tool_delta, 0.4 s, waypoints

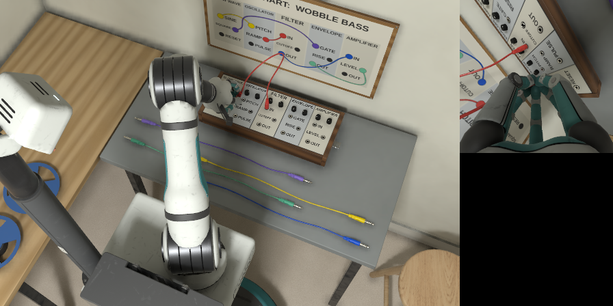R -28 1396 954, 47 78 41, -81 21 54, 4, tips 0 -13 147, 8 -4 145, 6 8 146, -5 6 144, -17 2 148. Base. Camera 2347, -3 88 48, 100 3 0

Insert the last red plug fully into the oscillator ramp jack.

R498478541523496478496t500506497i497502498m497496497r502500500l513497495 B500500500
